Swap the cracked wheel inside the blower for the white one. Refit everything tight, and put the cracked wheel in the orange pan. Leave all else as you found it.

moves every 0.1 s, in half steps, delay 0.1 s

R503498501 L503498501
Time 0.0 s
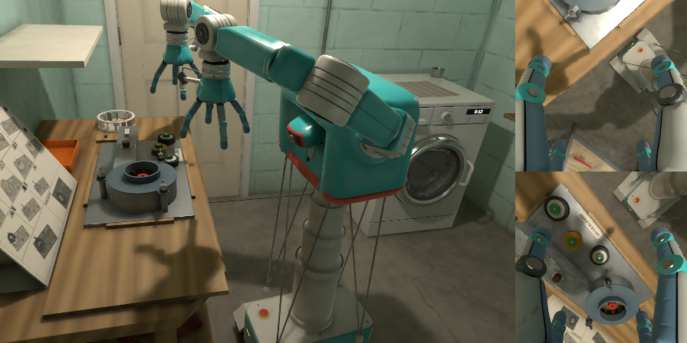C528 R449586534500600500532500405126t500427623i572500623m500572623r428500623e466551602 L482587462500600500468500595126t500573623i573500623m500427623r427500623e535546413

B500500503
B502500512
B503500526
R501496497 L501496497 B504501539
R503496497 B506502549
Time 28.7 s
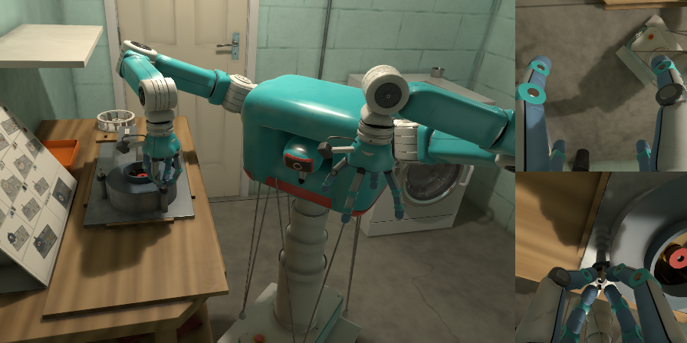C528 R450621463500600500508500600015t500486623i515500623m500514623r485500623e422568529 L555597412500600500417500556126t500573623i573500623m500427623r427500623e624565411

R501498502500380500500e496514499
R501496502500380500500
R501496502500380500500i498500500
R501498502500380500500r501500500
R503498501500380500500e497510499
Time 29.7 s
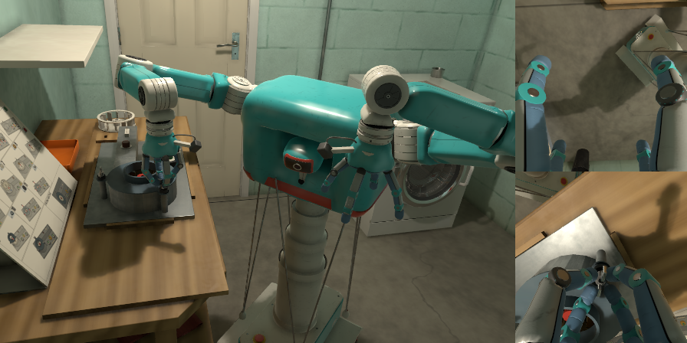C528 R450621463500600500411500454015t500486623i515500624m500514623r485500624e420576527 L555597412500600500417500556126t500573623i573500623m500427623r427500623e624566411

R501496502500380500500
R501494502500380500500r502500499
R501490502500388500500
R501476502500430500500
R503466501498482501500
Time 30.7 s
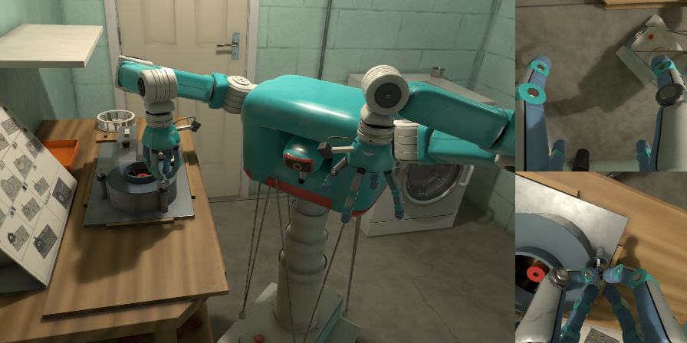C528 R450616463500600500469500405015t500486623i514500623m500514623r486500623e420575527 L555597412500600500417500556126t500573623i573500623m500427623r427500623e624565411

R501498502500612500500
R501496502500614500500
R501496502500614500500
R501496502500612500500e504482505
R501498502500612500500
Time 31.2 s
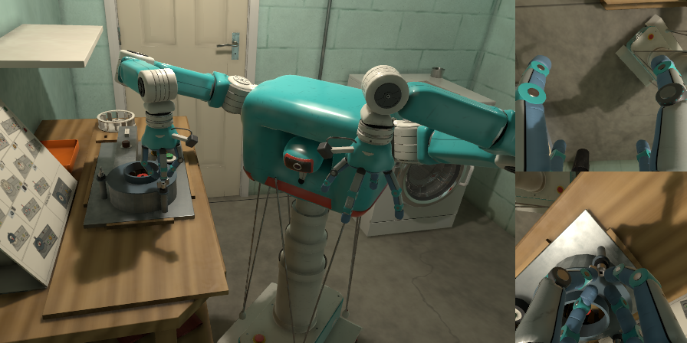C528 R450616463500600500402500480015t500486623i514500623m500514623r486500623e421572527 L555597412500600500417500556126t500573623i573500623m500427623r427500623e624565411

R501496502498612501500
R501498502498612501500
R501498502500612500500e506482505
R503496501500610500500
R503496501500612500500
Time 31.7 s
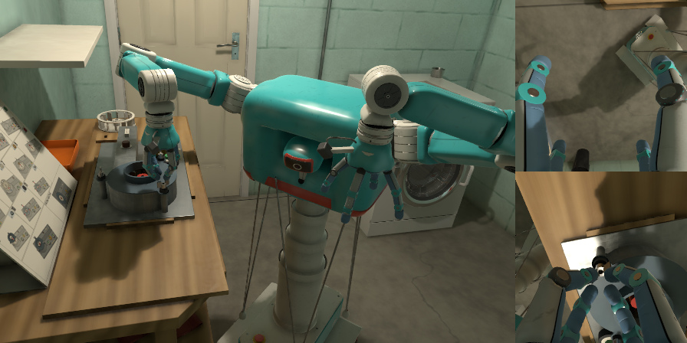C528 R450616463500600500426500568015t500486623i514500623m500514623r486500623e422568529 L555598412500600500417500556126t500573623i573500623m500427623r427500623e624565411

R501502502500604500500
R501522502500566500500
R501540502
R501530502500504500500
R500510500
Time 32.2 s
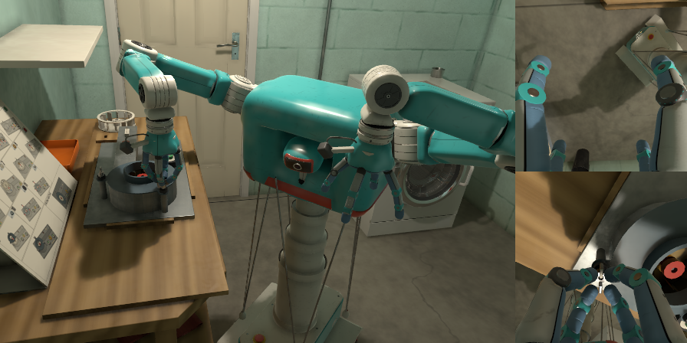C528 R450621463500600501499499600015t500486623i514500623m500514623r486500623e422567529 L555597412500600500417500556126t500573623i573500623m500427623r427500623e624565411

R503498501
hold
R501496502498492501500t500503500i496500500m500497500r504500500
R501498502498456501500t500504500m500496500
R501498502500420500500i495500500m500496500r505500500e497506499
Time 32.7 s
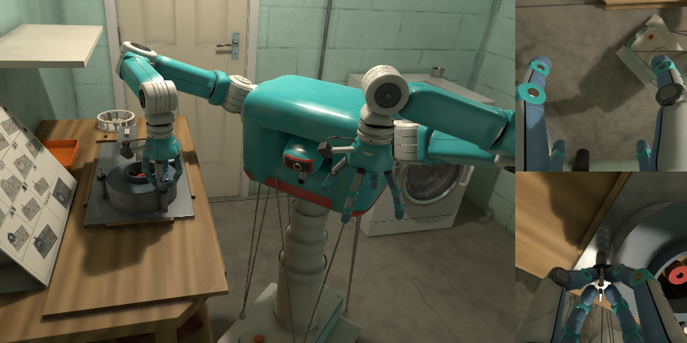C528 R450623463500600501498499600015t500486623i514500623m500514623r486500623e422568529 L555597412500600500417500556126t500573623i573500623m500427623r427500623e624565411

R501498502502402499500t500501500i498500499m500499499r502500499
R501498502500398500500t500503498i493500496m500494497r507500496
R501498502500398500500t500505496i491500494m500492495r509500494
R503498501500398500500t500505497i491500495r509500495
R503498501500398500500r508500496e497510499
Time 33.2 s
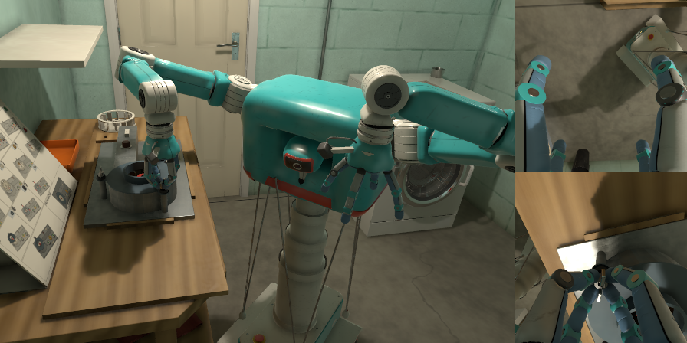C528 R450623463500600500429500570010t500488623i512500623m500512623r488500623e421571528 L555598412500600500417500556126t500573623i573500623m500427623r427500623e624565411

R503496501500396500500
R503496501500398500500m500493497
R501496502500404500500
R501490502500440500500
R504482499
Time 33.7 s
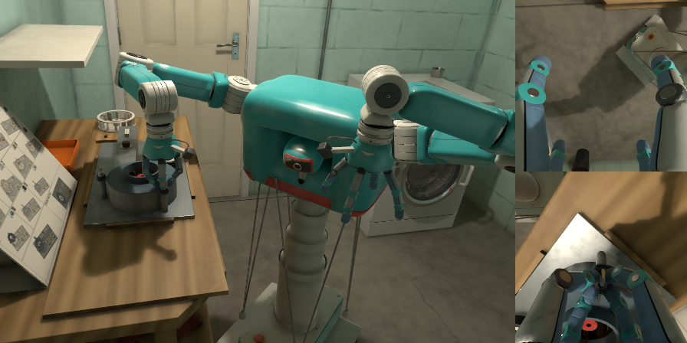C528 R450623463500600500403500474010t500488622i512500623m500511622r488500623e420574528 L555597412500600500417500556126t500573623i573500623m500427623r427500623e624565411

R515468493500506500500
R527460485500522500500
R540470475498530501500
R551488469500534500500e529484457
R554502466500534500500e532486454
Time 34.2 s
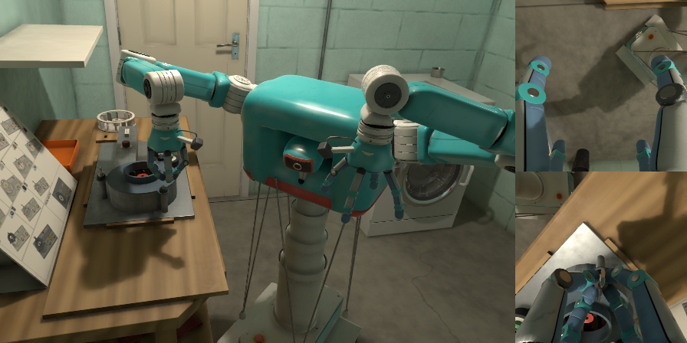C528 R455616459500600500402500478010t500488622i512500623m500511623r488500623e423571523 L555597412500600500417500556126t500573623i573500623m500427623r427500623e624565411

R554512466500534500500
R549526470498534501500
R542538474498534501500
R536548480500534500500
R532552482500534500500
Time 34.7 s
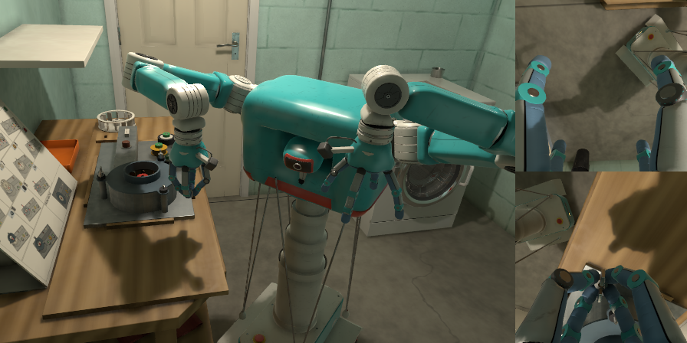C528 R469622450500600500401500511010t500488622i512500623m500511623r488500623e431571511 L555597412500600500417500556126t500573623i573500623m500427623r427500623e624565411

R527554485500534500500
R522558489500534500500
R514556491498530501500
R510552497497524499500
R504540501499514498500
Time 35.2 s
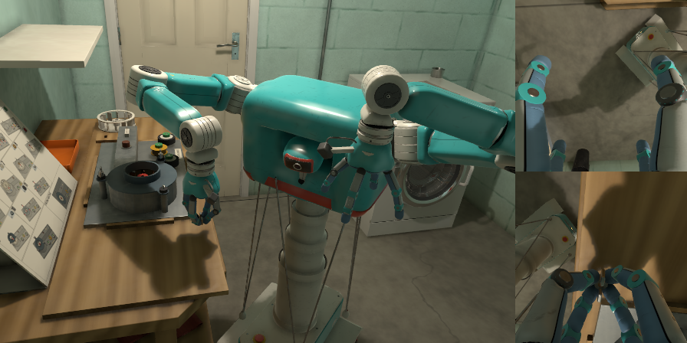C528 R475637446500600501409499541010t500488622i512500623m500511623r488500623e434578504 L555597412500600500417500556126t500573623i573500623m500427623r427500623e624565411

R503524501500504500500
R503510501
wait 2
Rt500503499i494500498m500494498r505500498
R501500502t500501499i498500499m500498499r502500499
Rt500499500i501500500m500501500r499500500
Rt500498500i502500500m500502500r498500500
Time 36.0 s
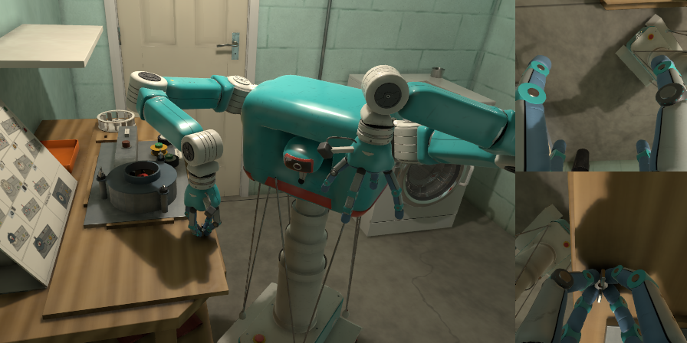C528 R475644446500600500411500546010t500488622i512500623m500512623r488500623e434581503 L555597412500600500417500556126t500573623i573500623m500427623r427500623e624565411

Rt500497500i504500500m500504500r496500500
Rt500495500i505500500m500505500r495500500
Rt500489500i511500500m500512500r488500500
Rt500487501i513500501m500514501r487500501
Rt500487501i513500501m500514501r487500501
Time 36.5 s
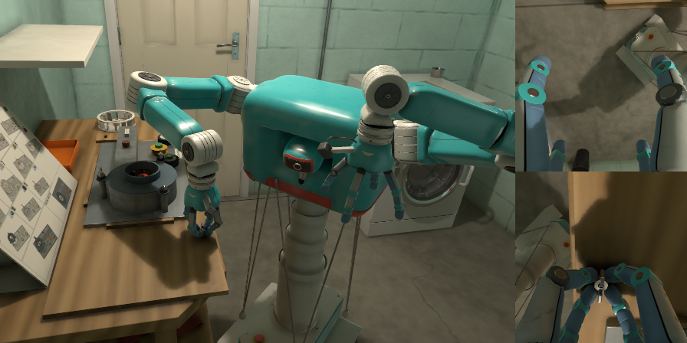C528 R475644446500600500411500546016t500485622i515500622m500514622r485500622e434581504 L555597412500600500417500556126t500573623i573500623m500427623r427500623e624565411

Rt500491501i510500501m500511501r490500501
Ri506500501m500506501r494500501
Rt500504499i495500499m500495499r504500499
R501494502t500508499i490500498m500490498r510500498
R499472504500504500500
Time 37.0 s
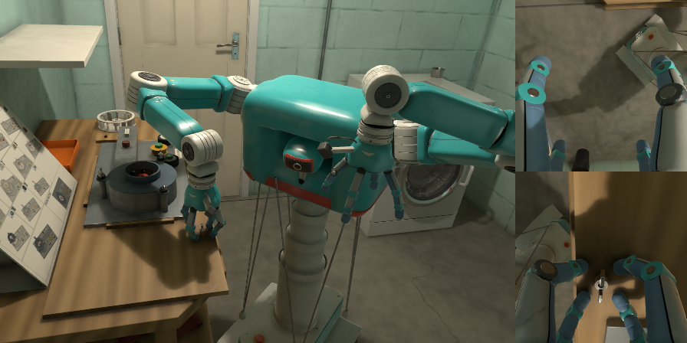C528 R475644446500600500411500546041t500472622i527500622m500527622r473500622e434581504 L555597412500600500417500556126t500573623i573500623m500427623r427500623e624565411

R496444508500514500500i493500498m500493498
R491424518500550500500t500503499i496500499m500496499r504500499
R484414530500588500500t500497502i506500503m500505503r494500503e494436533
R475416541500606500500t500496502i507500503m500506503e487436546
R470422551500610500500e482444556
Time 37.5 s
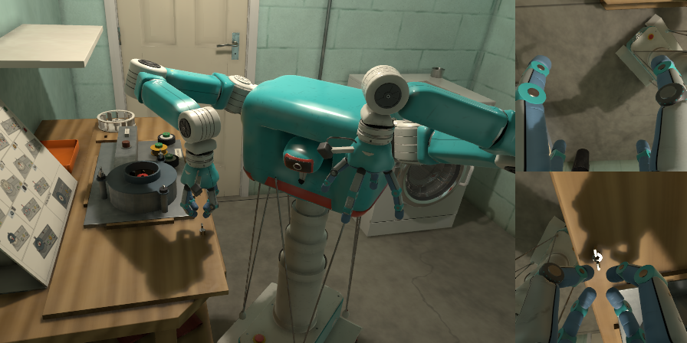C528 R473629449500600500434500575024t500480621i517500621m500518621r483500621e433571508 L555597412500600501417500556126t500573623i573500623m500427623r427500623e624565411

R463440562500610500500e476454569
R456458573500610500500r499500500e472462578
R453476578500610500500e470472585
R450488581500612500500e471480589
R451496583502610499500e475488592
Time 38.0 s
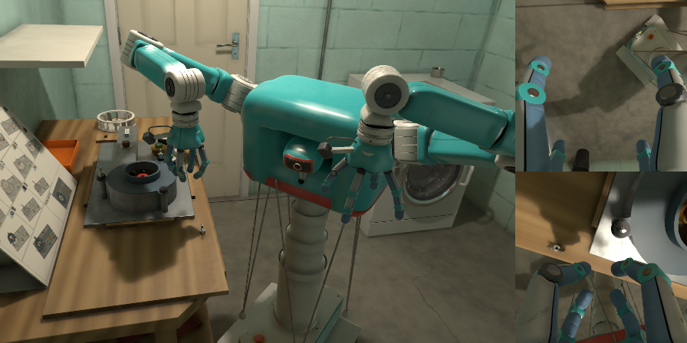C528 R463616467500600500530501595033t500476623i524500623m500523623r476500623e426559528 L555597412500600501417500556126t500573623i573500623m500427623r427500623e624565411

R451498583502610499500e480492595
R451498583500612500500e485496597
R451496583500610500500
R451496583500610500500
R452498580500608500500
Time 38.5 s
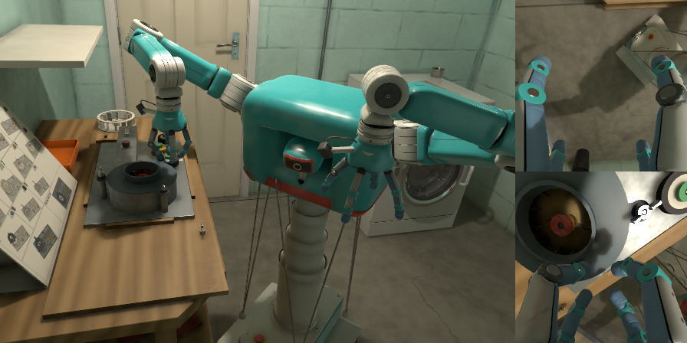C528 R449616489500600500597500522034t500476623i524500623m500523623r476500623e421558555 L555597412500600501417500556126t500573623i573500623m500427623r427500623e624565411

R458502568500594500500
R467506555502576499500
R482504531502544499500
R495500510
hold
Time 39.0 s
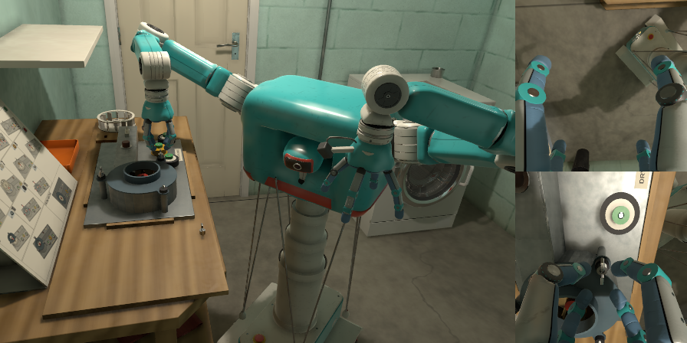C528 R440617505500600500586500449034t500476623i524500623m500523623r476500623e421563574 L555597413500600500417500556126t500573623i573500623m500427623r427500623e624566411

hold
R502508499501498502500t500505500i496500500m500496500r504500500
R506518498501494502500i495500500m500495500r505500500
R504522499t500506500i495500500m500495500r505500500
R503520501500490500500t500506500i494500500m500495500r506500500
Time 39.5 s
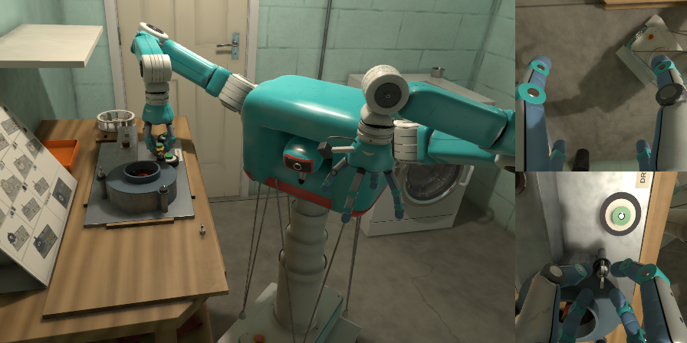C528 R440618505499600500586501449030t500478623i523500623m500522623r478500623e421563574 L555597412500600500417500556126t500573623i573500623m500427623r427500623e624565411

R501512502500452500500i494500500m500495500r505500500e500500500
R501502502500408500500t500503498i495500498m500495498r505500498e501498502
R502496499500386500500t500506497i491500496m500490496r509500496
R501498502502382499500t500501500i498500500m500499500r502500500
R501498502502384499500i498500500
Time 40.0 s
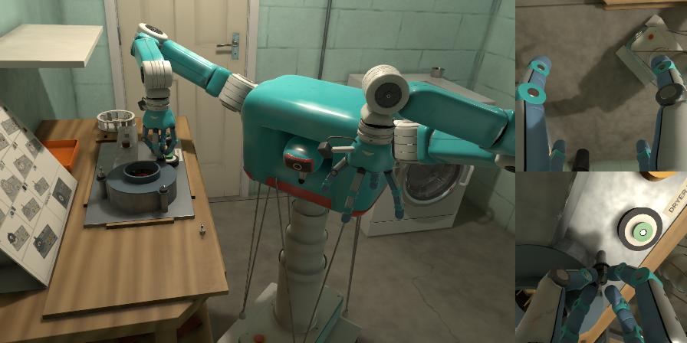C528 R440622505500600500600500495016t500485623i516500623m500515623r484500623e420563573 L555597412500600500417500556126t500573623i573500623m500427623r427500623e624565411

R501496502500382500500m500503502r500500501
R501498502500382500500i499500500e501500502
R500498500500382500500
R502498499500382500500
R503498501500382500500
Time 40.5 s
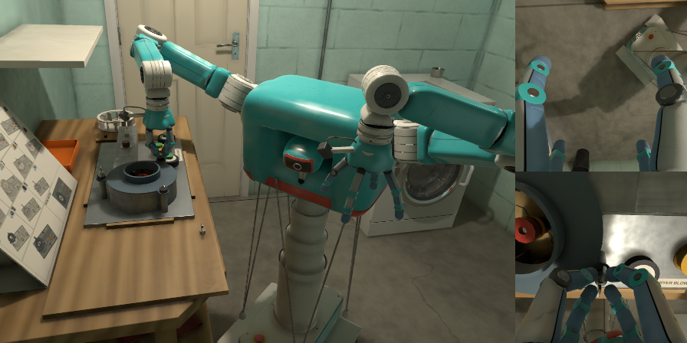C528 R440622505500600500541500591014t500486623i515500623m500514623r485500623e420564573 L555597412500600500417500556126t500573623i573500623m500427623r427500623e624565411

R501498502500382500500
R500498500500382500500e500500500
R500498500500382500500i498500500
R503496501500382500500r501500500
R501498502500382500500
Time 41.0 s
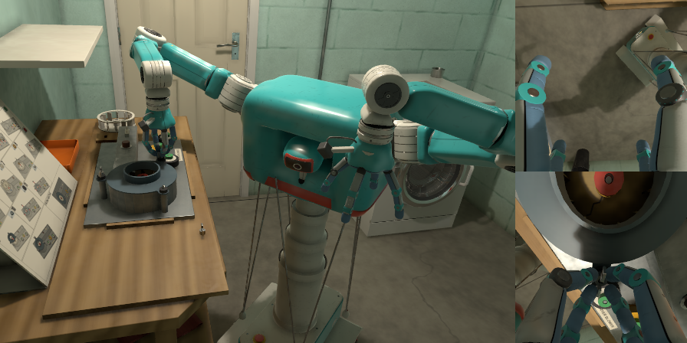C528 R440622505500600500446500584015t500486623i515500623m500514623r485500623e419566573 L555597412500600500417500556126t500573623i573500623m500427623r427500623e624565411

R501498502500382500500e501500497
R501498502503382501500i499500499
R502496499501382502500
R500498500500382500500r502500499
R501498502500382500500
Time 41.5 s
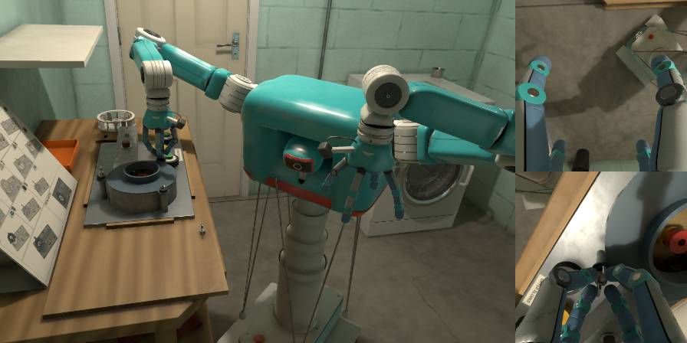C528 R440622505499600500402499479015t500486623i514500624m500514623r485500624e419567573 L555597412500600500417500556126t500573623i573500623m500427623r427500623e624565411

R501496502502382499500i499500499e500500500
R500496500502380499500
R502494499500382500500
R503490501500390500500i498500499r502500499
R501478502500430500500
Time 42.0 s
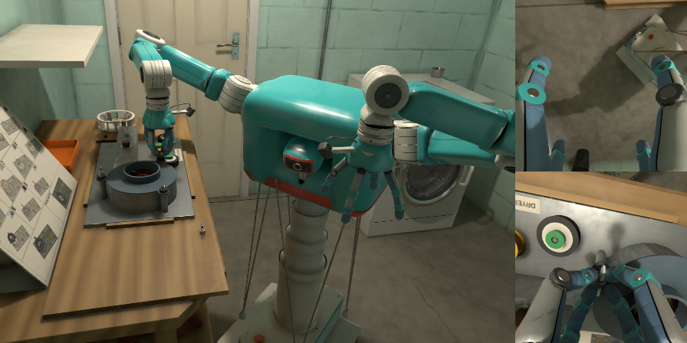C528 R440622505500600500475500403015t500486623i514500623m500514623r485500624e418568573 L555597412500600500417500556126t500573623i573500623m500427623r427500623e624566411

R500468500500482500500
R502476499500546500500i499500500e504486501
R503490501500594500500i501500500r499500500
R501496502500616500500i501500501
R501498502500620500500
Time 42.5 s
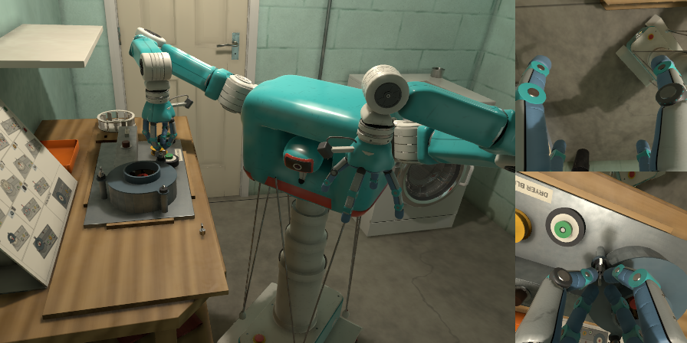C528 R440617505500600500470500405015t500486623i513500623m500514623r487500623e419566573 L555597412500600500417500556126t500573623i573500623m500427623r427500623e624565411

R501498502500620500500
R501498502498620501500e503496501
R501498502498620501500
R501496502500620500500
R501498502500620500500e504492501
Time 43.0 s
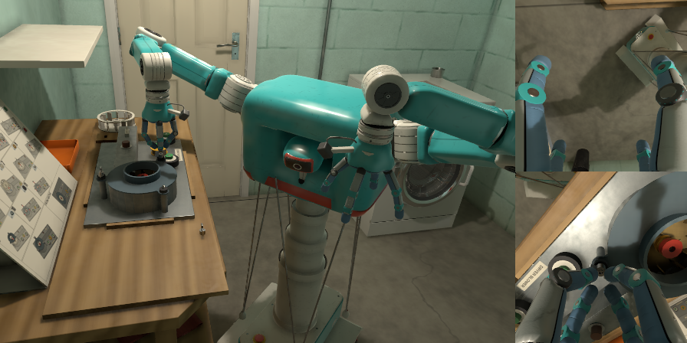C528 R440617505500600500401500485015t500486623i514500623m500514623r486500623e419566573 L555597412500600500417500556126t500573623i573500623m500427623r427500623e624565411

R500498500500620500500
R502496499498620501500
R501498502498620501500
R501498502498620501500
R501498502500620500500e503492501
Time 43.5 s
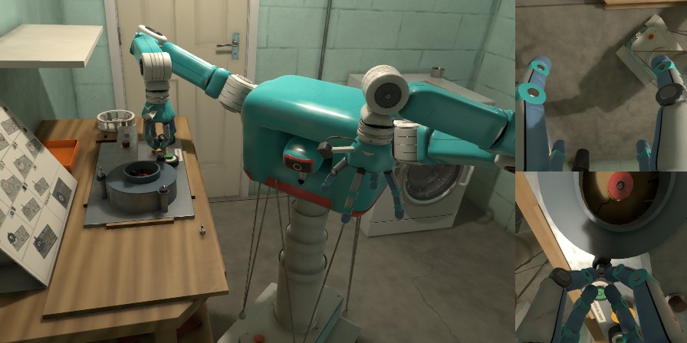C528 R440617505500600500444500583015t500486623i514500623m500514623r486500623e420564573 L555597412500600500417500556126t500573623i573500623m500427623r427500623e624566411

R501496502500620500500
R501496502500620500500
R501498502498620501500
R500498500498620501500e504494501
R502496499500618500500
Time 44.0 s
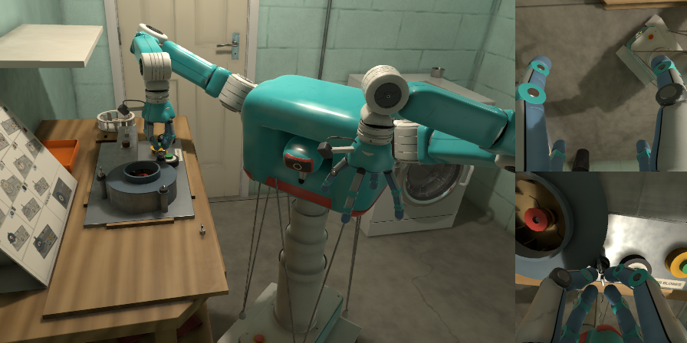C528 R440617505500600501540500591015t500486623i514500623m500514623r486500623e420563574 L555597412500600500417500556126t500573623i573500623m500427623r427500623e624565411

R503496501500620500500
R501498502500620500500
R501502502498612501500
R501516502500570500500e500496500
R501530502500526500500
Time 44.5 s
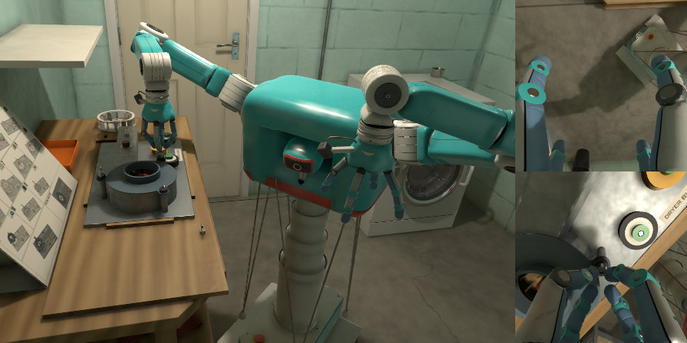C528 R440617505500600500600500495015t500486623i514500623m500514623r486500623e421563574 L555597412500600500417500556126t500573623i573500623m500427623r427500623e624566411

R501522502
hold
hold
hold
R500496500500450500500
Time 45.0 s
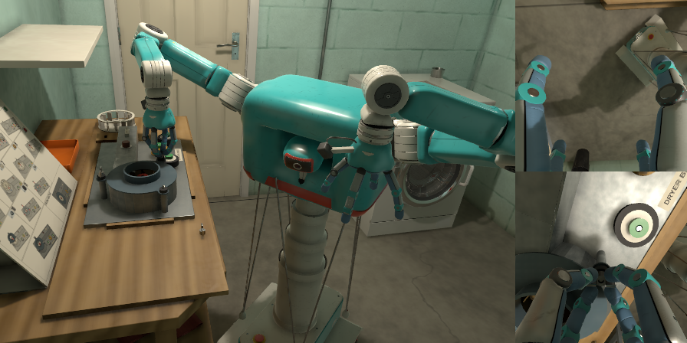C528 R440622505500600500599500484015t500486623i514500623m500514623r486500623e421563574 L555597412500600500417500556126t500573623i573500623m500427623r427500623e624565411

R500498500500400500500
R503498501500382500500
R503498501500380500500
R501498502503380501500e499500498
R500498500503380501500
